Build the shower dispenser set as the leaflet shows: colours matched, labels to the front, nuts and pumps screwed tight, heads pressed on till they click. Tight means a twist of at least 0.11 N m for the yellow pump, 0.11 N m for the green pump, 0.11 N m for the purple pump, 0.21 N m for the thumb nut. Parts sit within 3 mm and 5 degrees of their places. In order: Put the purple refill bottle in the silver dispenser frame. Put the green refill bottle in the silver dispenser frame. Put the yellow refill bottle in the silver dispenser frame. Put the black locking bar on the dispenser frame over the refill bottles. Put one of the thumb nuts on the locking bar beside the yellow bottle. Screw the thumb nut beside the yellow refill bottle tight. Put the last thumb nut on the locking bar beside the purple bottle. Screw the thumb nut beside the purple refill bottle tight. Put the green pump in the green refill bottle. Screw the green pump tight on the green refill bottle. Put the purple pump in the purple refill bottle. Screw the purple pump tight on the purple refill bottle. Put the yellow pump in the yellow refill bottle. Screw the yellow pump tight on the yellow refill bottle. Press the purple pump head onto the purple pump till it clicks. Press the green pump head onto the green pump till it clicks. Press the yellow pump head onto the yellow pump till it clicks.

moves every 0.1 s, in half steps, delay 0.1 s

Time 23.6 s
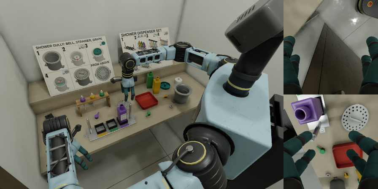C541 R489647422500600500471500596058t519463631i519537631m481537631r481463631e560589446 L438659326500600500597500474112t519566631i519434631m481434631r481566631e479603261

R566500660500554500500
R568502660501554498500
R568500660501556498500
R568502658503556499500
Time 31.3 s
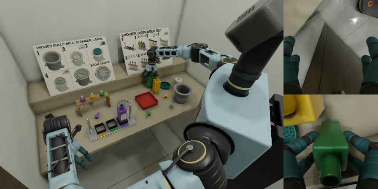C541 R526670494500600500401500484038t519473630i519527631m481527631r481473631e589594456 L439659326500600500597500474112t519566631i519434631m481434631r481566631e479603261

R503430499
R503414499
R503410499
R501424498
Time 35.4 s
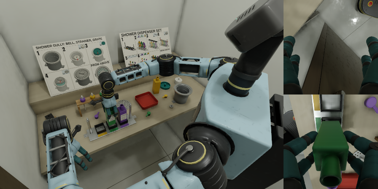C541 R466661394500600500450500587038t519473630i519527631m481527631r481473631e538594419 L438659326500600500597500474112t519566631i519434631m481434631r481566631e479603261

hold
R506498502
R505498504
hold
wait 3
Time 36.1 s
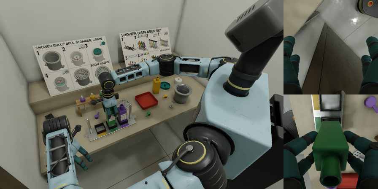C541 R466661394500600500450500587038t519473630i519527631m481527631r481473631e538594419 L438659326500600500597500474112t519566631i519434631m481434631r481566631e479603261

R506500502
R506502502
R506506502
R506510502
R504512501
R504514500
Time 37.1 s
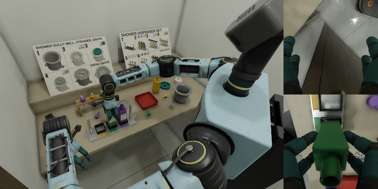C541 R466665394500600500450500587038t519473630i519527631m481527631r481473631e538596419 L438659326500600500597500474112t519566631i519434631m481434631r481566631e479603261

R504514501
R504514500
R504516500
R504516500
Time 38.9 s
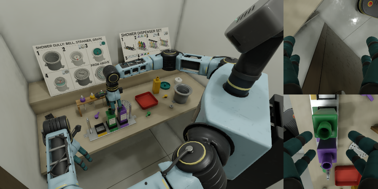C541 R472653401499600500452500588058t519463630i519536631m481537631r481464631e544591430 L438659326500600500597500474112t519566631i519434631m481434631r481566631e479603261

R612478631499510497500t500500501e610486602
R616492636499510497500e620486593
R619498640499510497500 L503498499
R621500641499512497500
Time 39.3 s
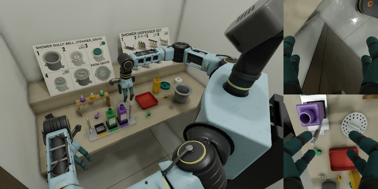C541 R485648417499600500456500590058t519463631i519537631m481537631r481463631e561588446 L438659326500600500597500474112t519566631i519434631m481434631r481566631e479603261

R621500641499512497500
R621502641501512496500
R619502640501512496500
R619502640501510498500e619486519
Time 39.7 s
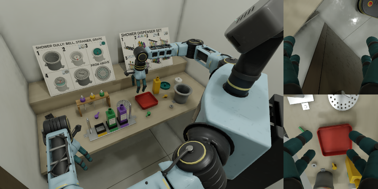C541 R506648441499600499462500593058t519463631i519537631m481537631r481463631e582587456 L438659326500600500597500474112t519566631i519434631m481434631r481566631e479603261

R619500638501510498500
R618502635501510498500
R609506625501510498500
R596512611501510498500
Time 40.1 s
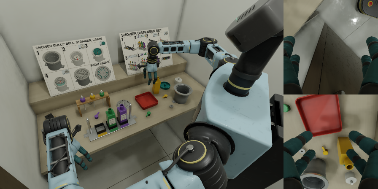C541 R524648462500600499467501594058t519463631i519537631m481537631r481463631e600585458 L438659326500600500597500474112t519566631i519434631m481434631r481566631e479603261

R572516585
R549518556
R527512530
hold
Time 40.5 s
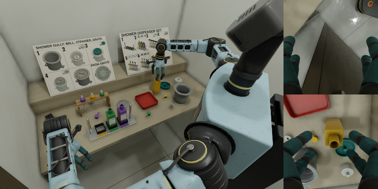C541 R537650477500600499471501596058t519463631i519537631m481537631r481463631e610585457 L439659326500600500597500474112t519566631i519434631m481434631r481566631e479603261

R507502503502502501500
hold
hold
hold
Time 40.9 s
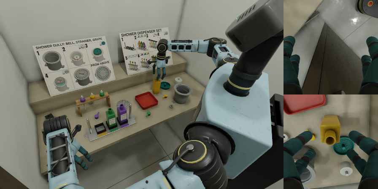C541 R538651479500600500472500596058t519463631i519537631m481537631r481463631e611585457 L438659326500600500597500474112t519566631i519434631m481434631r481566631e479603261

R501498498
hold
R499498497
R498498495
R498498495
hold
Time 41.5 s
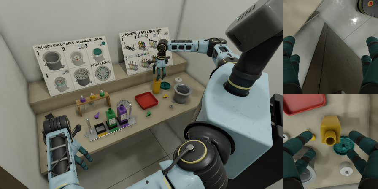C541 R538651479500600500472500596058t519463631i519537631m481537631r481463631e611585457 L439659326500600500597500474112t519566631i519434631m481434631r481566631e479603261

hold
hold
R501510498
R503524499
R503546499
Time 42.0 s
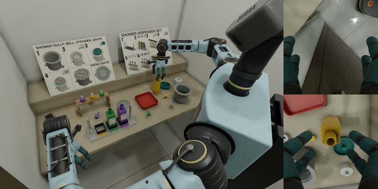C541 R538652479500600500472500596058t519463631i519537631m481537631r481463631e611585457 L439659326500600500597500474112t519566631i519434631m481434631r481566631e479603261

R503564499
R503576499
R503580499
R503570499
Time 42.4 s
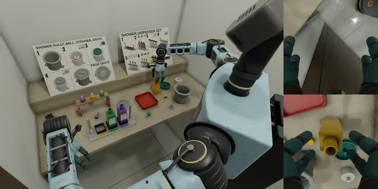C541 R538660479500600499472501596058t519463631i519537631m481537631r481463631e609587457 L439659326500600500597500474112t519566631i519434631m481434631r481566631e479603261

R503554499
R503534497
hold
hold
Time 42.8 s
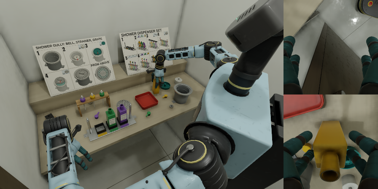C541 R538670479500600499472501596058t519463631i519537631m481537631r481463631e607590457 L439659326500600500597500474112t519566631i519434631m481434631r481566631e479603261

R501500498
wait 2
Rt500511500i500489500m500489500r500511500
Rt500505500i500492500m500492500r500508500
Ri500496500m500496500r500504500
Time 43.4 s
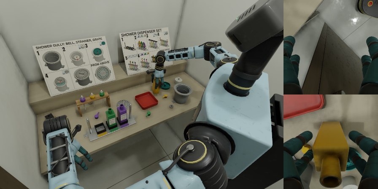C541 R538671479500600500472500596055t519464631i519536631m481536631r481464631e607590457 L439659326500600500597500474112t519566631i519434631m481434631r481566631e479603261

Rt500505500i500495500m500495500r500505500
Rt500506499i500493499m500492499r500508499
Rt500514496i500481495m500481495r500519495
Rt500504499i500495499m500494499r500505499
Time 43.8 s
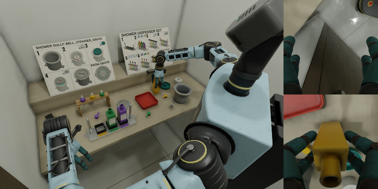C541 R538671479500600500472500596041t519471631i519529631m481529631r481471631e607590457 L439659326500600500597500474112t519566631i519434631m481434631r481566631e479603261

Rt500510498i500484496m500483496r500516496
Rt500517495i500473491m500473491r500526491
Rt500520494i500470489m500470489r500529489
R500490496501496498500 L505500504500502500500
R497476492501492498500 L511500515500504500500
R485458477500476500500 L519500529500510500500
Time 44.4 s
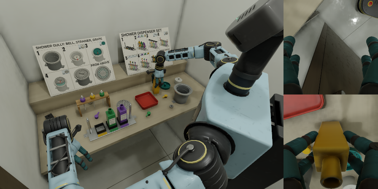C541 R538671479500600500472500596038t519473630i519527631m481527631r481473630e607590457 L439659326500600500597500474112t519566631i519434631m481434631r481566631e479603261

R468442455500454500500e488480504 L526498543500514500500
R448438425500422500500 L529498546502514501500
R425446397500390500500 L526498543502514501500
R410460376500366500500 L520498530
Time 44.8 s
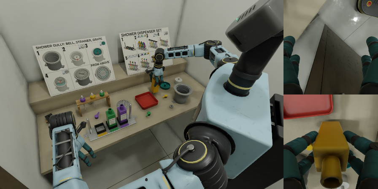C541 R534663473500600500453500588038t519473630i519527631m481527631r481473630e606588457 L442659332500600500595500468112t519566631i519434631m481434631r481566631e478604264

R398472362500354500500 L512500518500506500500
R396480360500352500500
R401484364500356500500e392508485 L504500501
R416486381500374500500e400500482
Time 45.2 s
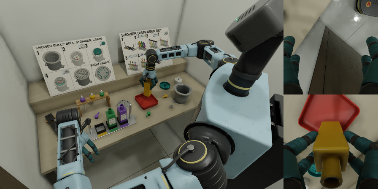C541 R518658454500600501406500534038t519473630i519527631m481527631r481473630e594589457 L444659336500600500593500464112t519566631i519434631m481434631r481566631e478605267

R436490408499402502500e423500482
R460492439499434502500
R479496466
hold
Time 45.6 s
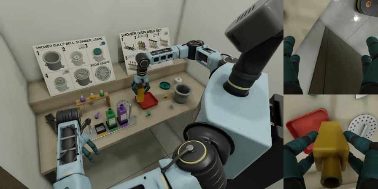C541 R506657439500600501403500476038t519473630i519527631m481527631r481473630e581589455 L444659336500600500593500464112t519566631i519434631m481434631r481566631e478605267

hold
hold
hold
hold
hold
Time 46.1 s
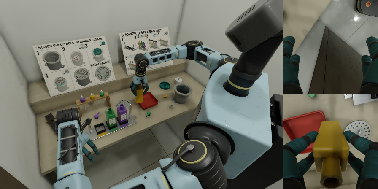C541 R505657437500600500405500469038t519473630i519527631m481527631r481473630e579589455 L444659336500600500593500464112t519566631i519434631m481434631r481566631e478605267

hold
R504498501500498500500t500518495i500472490r500528490
hold
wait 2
R503500499
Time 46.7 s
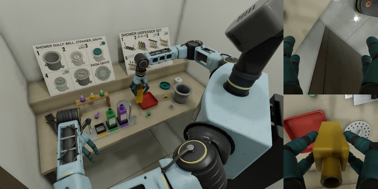C541 R505656437500600500405500469038t519473630i519527631m481527631r481473630e579589455 L444659336500600500593500464112t519566631i519434631m481434631r481566631e478605267

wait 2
B503499505
R503498499 B512497519
B522494537
B530492549
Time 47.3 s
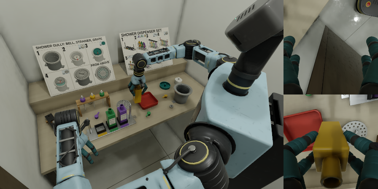C541 R500656436499600501406499465038t519473630i519527631m481527631r481473630e575589456 L443658333500600500595500468112t519566631i519434631m481434631r481566631e478605266

B532491552
B527493543
B516495526
hold
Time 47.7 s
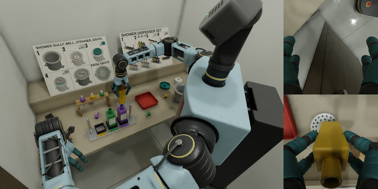C541 R475657434500600500412500453038t519473630i519527631m481527631r481473630e548589462 L432660324501600500598499481112t519566631i519434631m481434631r481566631e479605261

hold
hold
hold
hold
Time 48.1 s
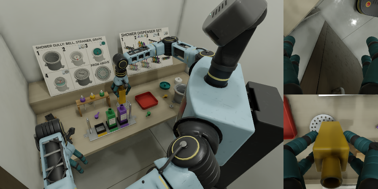C541 R477656432499600500412499452038t519473630i519527631m481527631r481473630e546589463 L435658322500600500598500481112t519566631i519434631m481434631r481566631e479605260

hold
hold
hold
R501486487500490500500
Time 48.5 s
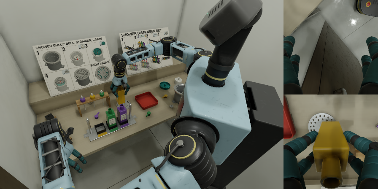C541 R476657433500600500412500452038t519473630i519527631m481527631r481473630e546589463 L433659323500600500598500481112t519566631i519434631m481434631r481566631e479605260

R489472474500476500500
R474448451500452500500
R462424427500430500500
R454402404500410500500
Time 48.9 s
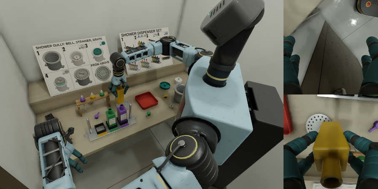C541 R474653430500600500417500444038t519473630i519527631m481527631r481473630e543588462 L434659322500600500598500481112t519566631i519434631m481434631r481566631e479605260

R449390389500396500500
R444396376500384500500e408456427
R440416371500378500500
R437456367500374500500
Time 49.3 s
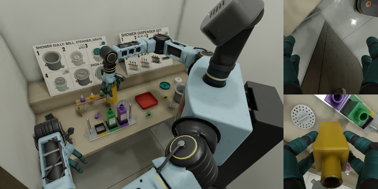C541 R465636412500600500463500407038t519473630i519527631m481527631r481473630e532583454 L434659322500600500598500481112t519566631i519434631m481434631r481566631e479605260

R439500372500378500500
R447554389499394502500
R460598411499414502500
R472626435499438502500e469554432
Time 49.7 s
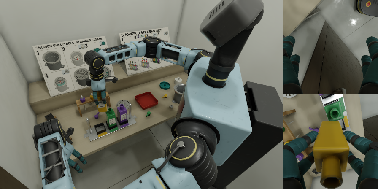C541 R455637393501600500525500403038t519473630i519527631m481527631r481473630e518582439 L433659322500600500598500481112t519566631i519434631m481434631r481566631e479605260

R483636457499456502500e481558445
R491616475499472502500e488550459
R497588486499484504500e495540474
R500554496t500517496m500471489
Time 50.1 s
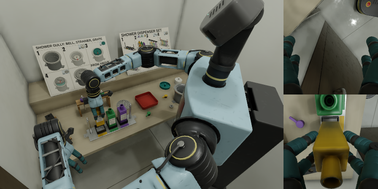C541 R451654386501600500547499412038t519473630i519527631m481527631r481473630e514590429 L434659322500600500598500481112t519566631i519434631m481434631r481566631e479605260

R503528499
hold
Rm500472489r500527490
Rt500516496i500474491m500473490r500526491
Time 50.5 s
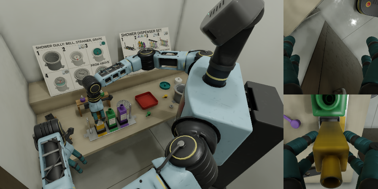C541 R451661385500600500550499413038t519473631i519527631m481527631r481473630e514593428 L434659322500600500598500481112t519566631i519434631m481434631r481566631e479605260

Rm500474490r500525491
Rt500515496i500475492m500474491r500524492
Rm500475491
hold
R505498504
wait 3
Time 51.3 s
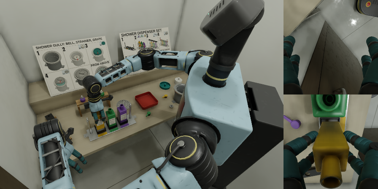C541 R451661385500600499549500413038t519473631i519527631m481527631r481473630e514593428 L434659322500600500598500481112t519566631i519434631m481434631r481566631e479605260

hold
R502500501
R502504501502498501500
R500508500
R502510501
R502512501
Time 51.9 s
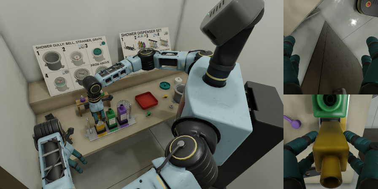C541 R451662385500600500550500413038t519473631i519527631m481527631r481473630e514593428 L434659322500600500598500481112t519566631i519434631m481434631r481566631e479605260

R504514501
R504514501
R504514501500500500500
R502514501
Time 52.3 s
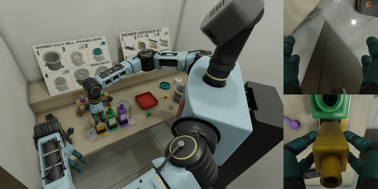C541 R451664385500600500550500413038t519473631i519527631m481527631r481473630e514594427 L434659322500600500598500481112t519566631i519434631m481434631r481566631e479605260

R502514501
R502516501
R504516501
R504516501
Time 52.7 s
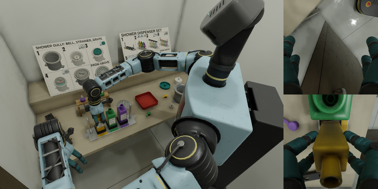C541 R451666385500600500550500413038t519473631i519527631m481527631r481473630e514595427 L434659322500600500598500481112t519566631i519434631m481434631r481566631e479605260

R504514501
R504514501
R504510501
hold
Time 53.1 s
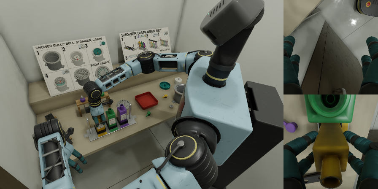C541 R451669385500600500550500413038t519473631i519527631m481527631r481473630e514597426 L434659322500600500598500481112t519566631i519434631m481434631r481566631e479605260

hold
Rt500513497i500477493m500477492r500522493 L504484501t500498500i500502500m500502500r500498500
R504498501t500506499i500489498m500489498r500510498 L504468501t500488500i500512500m500512500r500488500
R504486501500502500500t500499500i500501500m500501500r500499500 L503444503t500488500i500512500m500512500r500488500
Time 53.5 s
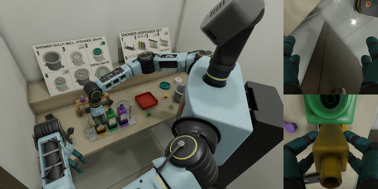C541 R451669385500600500550500413038t519473631i519527631m481527631r481473631e514597426 L434658322500600500598500481112t519565631i519435631m481435631r481565631e479605260

R507468503500504500500t500498500i500503500m500503500r500498500 L503428503t500489500i500511500m500511500r500489500
R519434512500514500500t500496500i500504500m500504500r500496500 L504428501t500489500i500511500m500511500r500489500
R533404520500526500500t500491500i500509500m500508500r500491500 L504438501t500489500i500511500m500511500r500489500
R557384536500546500500e524446574 L504460501t500489500i500511500m500511500r500489500
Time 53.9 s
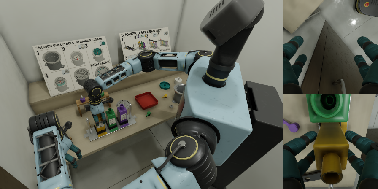C541 R452664386500600500547500412045t519470631i519531631m481531631r481470631e514595428 L434648322500600500598500481084t519549631i519449631m481449631r481551631e478602260

R576378547500562500500t500495500i500505500r500494500e538440588 Lt500489500i500511500m500511500r500489500
R592386556498576499500r500498500 Lt500496500i500511500m500511500r500489500
R596402557499578497500 L504496501t500496500i500504500m500504500r500496500
R583426550499568497500 Lt500496500i500504500m500504500r500496500
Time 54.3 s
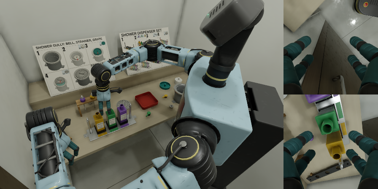C541 R463646392498600500516500401058t519463631i519537631m481537631r481463631e520587441 L434645322500600500598500481061t519539631i519462632m481462632r481538632e477601260

R562450538500550496500 Lt500496499i500504499m500504499r500496499
R539472522500532496500 Lt500490499i500515498m500515498r500485498
Lt500496499i500506499m500506499r500494499
R509494506 Lt500501500i500498500m500498500r500502500
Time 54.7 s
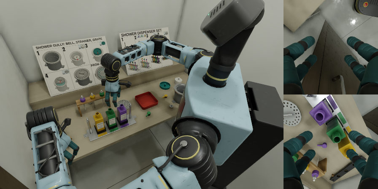C541 R472638398499600500490500401058t519463631i519537631m481537631r481463631e528583451 L434644323500600500598500481046t519532631i519469631m481469631r481531631e477601260

Li500494501m500494501r500506501
hold
hold
hold
hold
